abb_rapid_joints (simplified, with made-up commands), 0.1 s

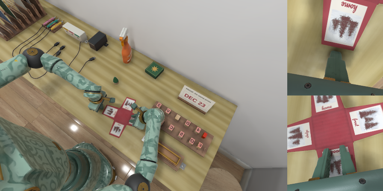R joints 61 35 -65 71 126 -94 124, 501 -158 894, -20 54 -82, 94 35 0, 20. L joints 85 13 -105 90 -126 90 -17, 430 30 889, -3 4 -100, -94 -35 1, 0. Torso joints 369. Base. Camera 337 -371 1734, 34 28 -90, 66 -75 1
T_ROB_R: MoveAbsJ [61.4,34.7,-65.5,71.1,126.2,-94.3,124.2], v10, fine, tool0;
T_ROB_R: g_MoveTo 20.1;
T_ROB_L: MoveAbsJ [85.5,13.3,-105.1,90.2,-125.6,89.7,-16.5], v10, fine, tool0;
T_ROB_L: g_MoveTo 0.0;
Set_torso [368.8];
Set_base [0.0,0.0,0.0];

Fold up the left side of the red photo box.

T_ROB_R: MoveAbsJ [61.0,34.1,-65.7,71.0,125.6,-93.8,124.2], v50, fine, tool0;
T_ROB_R: g_MoveTo 20.0;
T_ROB_L: MoveAbsJ [85.4,13.2,-105.2,90.0,-125.7,89.5,-16.6], v20, fine, tool0;
Set_base [0.0,0.1,0.0];
